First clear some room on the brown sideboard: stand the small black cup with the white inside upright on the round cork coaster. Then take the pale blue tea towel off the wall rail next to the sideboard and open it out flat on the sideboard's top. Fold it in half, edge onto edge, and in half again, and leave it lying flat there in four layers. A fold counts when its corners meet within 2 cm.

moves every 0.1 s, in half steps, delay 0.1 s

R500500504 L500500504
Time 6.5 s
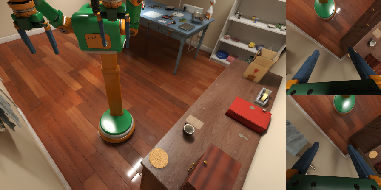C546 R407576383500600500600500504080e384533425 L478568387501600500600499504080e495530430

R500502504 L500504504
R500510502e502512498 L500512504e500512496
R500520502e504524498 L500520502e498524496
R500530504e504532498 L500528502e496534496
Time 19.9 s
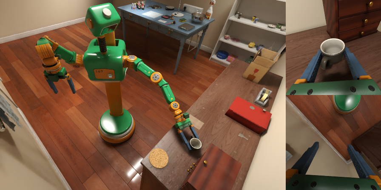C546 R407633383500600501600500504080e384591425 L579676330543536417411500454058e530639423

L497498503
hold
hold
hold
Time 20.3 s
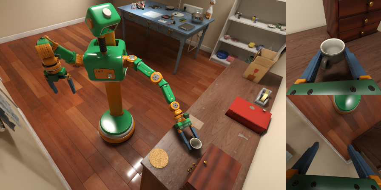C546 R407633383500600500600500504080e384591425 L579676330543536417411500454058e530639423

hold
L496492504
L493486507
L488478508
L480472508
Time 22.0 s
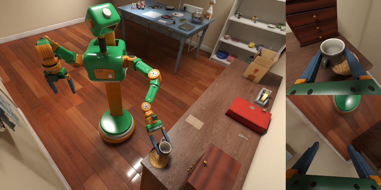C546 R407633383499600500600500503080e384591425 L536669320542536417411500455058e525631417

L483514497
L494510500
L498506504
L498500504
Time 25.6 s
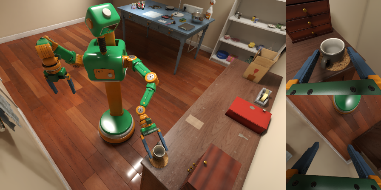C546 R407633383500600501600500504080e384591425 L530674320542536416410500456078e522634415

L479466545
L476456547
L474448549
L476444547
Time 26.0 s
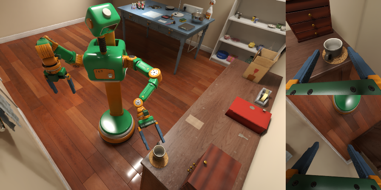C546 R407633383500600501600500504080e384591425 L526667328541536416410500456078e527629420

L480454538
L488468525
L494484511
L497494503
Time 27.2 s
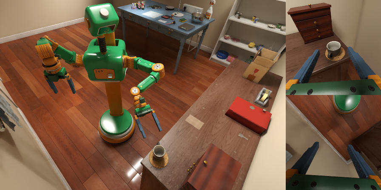C546 R407633383500600501600500504080e384591425 L522657337542536416410500456078e531625424

E355487
E347486
E349486
E361487
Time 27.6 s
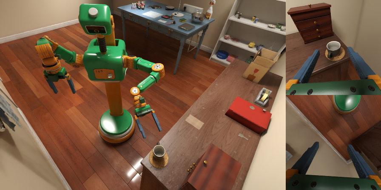C546 R407633383500600501600500504080e384591425 L522657337542536416410500456078e531625424

E383489
E412492
E446495
hold
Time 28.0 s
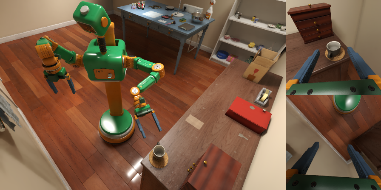C546 R407633383500600501600500504080e384591425 L522657337542536416410500456078e531625424

hold
hold
hold
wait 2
R504506502501502494496
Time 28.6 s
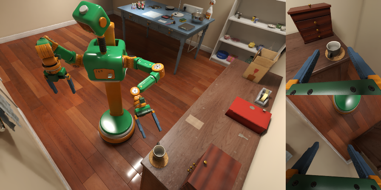C546 R407633383500600501600500504080e384591425 L522657337542536416410500456078e531625424

R510512501504504488487
R516520499508508480500e481524479
R523528499511510473490e472534473
R525530498512510468500e471532478
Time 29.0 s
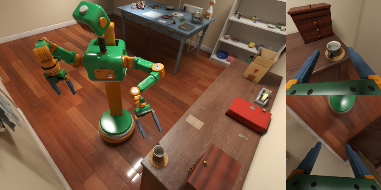C546 R409636383508600504600492500067e382593423 L522657337541536416410500456078e531625424

R527530497514512467489
R527530497514512467500
R527530497512512468492
R527530497512514468500
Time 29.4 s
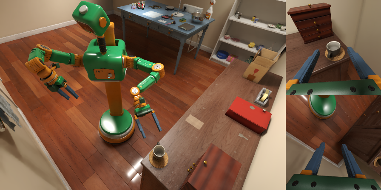C546 R415643381533593513594468489046e375600419 L522657337541536416410500456078e531625424

R526528495512514468497
R519524492512516471500
R515524490513518472500
R512522490513522472500
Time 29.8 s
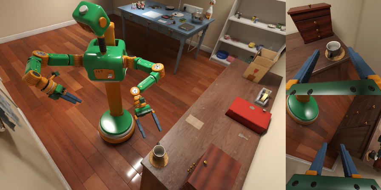C546 R421649379556581517582448475035e369608417 L522657337541536416410500456078e531625424

R508522487511524473500
R507522486512524475500
R508522487514522474500
R506520487514522474500 L492500503499502503500
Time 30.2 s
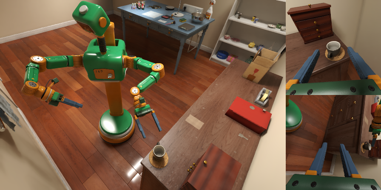C546 R423654376574566513564436456035e364616417 L522657337541536416410500456078e531625424

R505520485513524477500 L484500505500506507500
R500522486513526477500 L471498510502508513500
R497522485515526478500 L457496514500512519495
R492522484514526481500 L448498515500514522500
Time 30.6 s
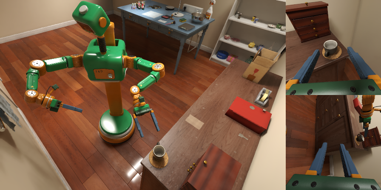C546 R424659372587548505541432439035e359624419 L518657338536538415409495459078e531624425

R489524483514526481500 L444498517501514523495
R488524482516526480500 L444498517502516525500
R488522482516526480500 L443498516500516526497
R488522482514528481500 L444498517499516524500e505496508
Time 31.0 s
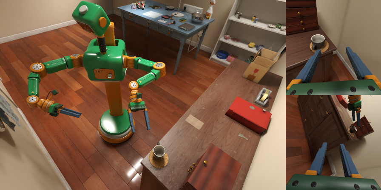C546 R422664368594534492517436425035e356631421 L506656341519544412407479469070e533624427

R486522483514528481500 L444498517501516523497
R483522482516526480500 L444496517501516523500
R482520480517524479500 L444496517502516525497
R482520480517526479500 L444496517500516526500
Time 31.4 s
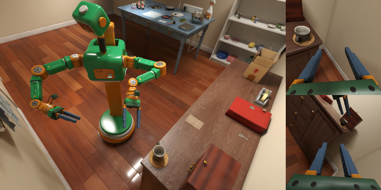C546 R419669363595521476491444417035e354637424 L493656345500546411410462480064e534624429

R483520482516526477500 L444496517499516524496
R485516481516524477500 L446496519501516523500
R485512481516522477500 L446496519502516525500
R488506482516520473500e507518496 L446494519500516526500
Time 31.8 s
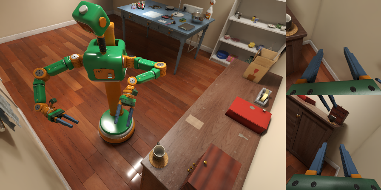C546 R415673358591508460466460415035e353642426 L481655348481545413417446490057e535625429

R492502481514518470500 L446494519501516523494
R493500483514518470500 L446494519501516523500
R492498484514516470500 L444494520500516526500
R493492486511514469500 L444494520500516526500
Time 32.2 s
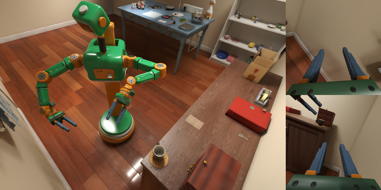C546 R413674353585494447447480418035e355647425 L468654352463540416427431499051e534627429

R491490487510514467500 L446494519501516523500
R490486488509512466500 L447492521501516523500
R491480489507510467500 L447492521499516524500
R491480489506510465500 L447494521499516524500
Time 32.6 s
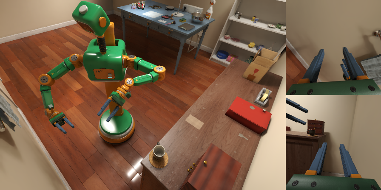C546 R410672350575478438437501422035e357652425 L456652356446532422442419506051e533631426

R489480491505512463500 L447494521502516525500
R483480492506512465500 L447492521502516525500
R477482494504510466500 L448490522499516524500
R467484498500510464500e514516496 L449492521499516524500
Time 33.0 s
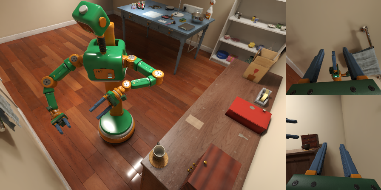C546 R407668347562462431434523428035e359657426 L443651360432521429460409511051e531637423

R458484499500512464500 L448492520499516524500
R456486498500514464500 L447492521499516524500
R455486501500514464500 L449492521501516523500
R453486502499512465500 L450490523502516525500
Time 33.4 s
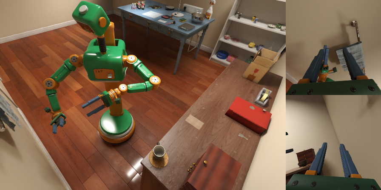C546 R398665346543448426437541434035e361660426 L431649364422507438479403515051e526647420

R452488503499512465500 L450490523500516526500
R443496509499516465500 L451492520499516524500
R433504515498518468500 L451492520499516524500
R424510523496520469500 L450490523501514523500
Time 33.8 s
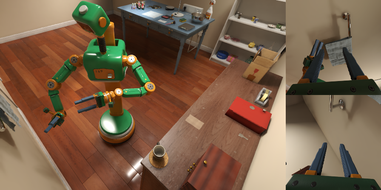C546 R386663347520439423444557440035e362664428 L420647368415492449499401516051e518659419

R418514528496522469500 L452490522501514523500
R417518531496522469500 L457490521501514523500
R417518531496522469500e505512508 L458492520501514523500
R417518531495522470500e504508507 L469494515499510517500
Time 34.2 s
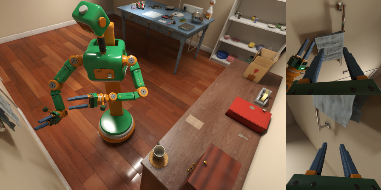C546 R368667353493436424451569447035e362667432 L408645373412477458519403514051e506669421

R423518529497520473500 L482496512499506510500
R443514523498516479500 L493496507501504504500
R465508516497512485500
R484502508
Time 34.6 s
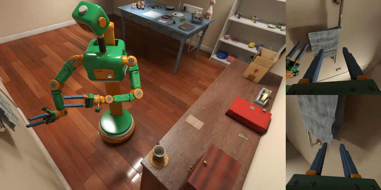C546 R351671358470438427458577452035e362669434 L403644375412469463529405512051e499673422

hold
hold
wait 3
R504498502 L504500502
R504496502
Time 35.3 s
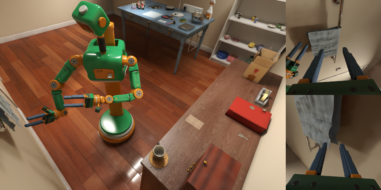C546 R349672359466438429459578452035e362669434 L403644375412469463528405512051e500673422

L503500501
R502498503
hold
R501498502
R501492497
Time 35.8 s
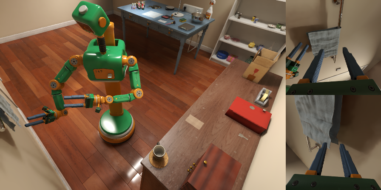C546 R349671359466438429459578452035e362669434 L403644375412469463528405512051e500673422

R499484491
R496476486
R492470481
R492466481
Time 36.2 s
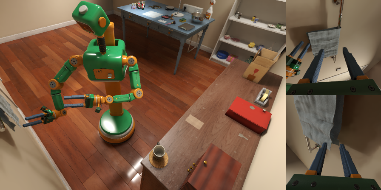C546 R348668357466438429459578452035e361667434 L403644375412469463528405512051e500673422

R494466487
R496468493
R498472497
R499478498
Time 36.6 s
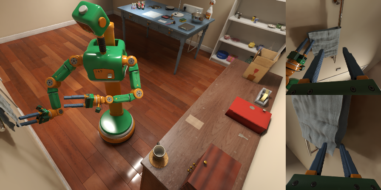C546 R346661354466439429459578452035e358664433 L403644375412469463528405512051e500673422

R500484500
hold
R501496502
hold
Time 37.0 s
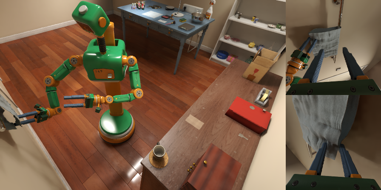C546 R346658353466439429459578452035e357662434 L403644375412469463528405512051e500673422

hold
hold
hold
hold
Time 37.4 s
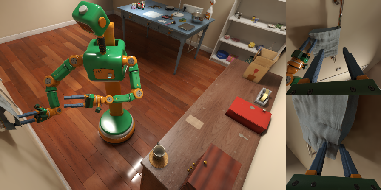C546 R346658353466438429459578452035e357662434 L403644375412469463528405512051e500673422

R502498503500502500465
hold
R503498501500500500500
hold
